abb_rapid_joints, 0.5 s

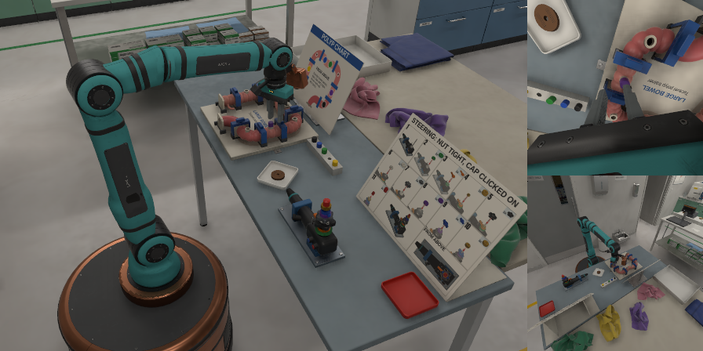R joints 11 -10 109 0 80 -24, 546 -97 965, 1 -1 -100, -22 98 -1, 28. Base. Camera -420 -1108 1848, 52 58 -63, 74 -67 0
MoveAbsJ [11.1,-9.8,109.1,-0.4,80.2,-23.8], vmax, fine, tool0;
g_MoveTo 27.7;
Set_base [0.0,0.0,0.0];

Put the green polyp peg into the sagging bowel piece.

MoveAbsJ [21.9,-2.3,103.5,0.1,78.9,-48.4], vmax, fine, tool0;
